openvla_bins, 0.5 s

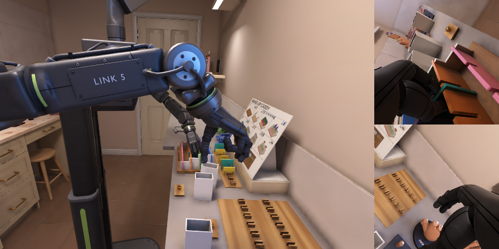R 74 68 379, -4 95 31, 97 -3 22, 65, tips 13 1 105, 20 78 106, 5 78 105, -8 34 56, -18 33 50. L 41 154 942, 30 93 20, -6 -20 98, 1, tips 13 -32 104, 21 -44 106, 6 -45 105, -9 -36 47, -18 -35 43. Base. Camera 497, 4 -95 -30

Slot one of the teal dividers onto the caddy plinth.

128 128 128 128 128 128 206 128 128 128 128 128 128 128 128 128 128 128 128 128 128 128 128 121 126 128 128 128 40 127 134 128 127 120 128 128 121 128 128 128 129 128 130 130 128 128 128
